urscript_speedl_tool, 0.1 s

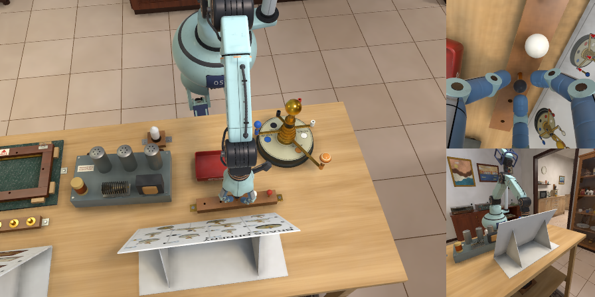R 41 1070 491, 0 100 0, -8 0 -100, 26, tips 0 -21 147, 18 11 146, -18 10 146. Base. Camera 1128, 0 85 52, 100 0 0

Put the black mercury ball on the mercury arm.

speedl(in_tool([0.000, 0.000, 0.006, 0.00, 0.00, 0.00]), a=5)
rq_move(222)
set_thumb([0.000, 0.026, 0.000])
set_index([-0.016, -0.011, -0.001])
set_middle([0.021, -0.011, -0.001])
set_base([0.000, 0.000, 0.00])
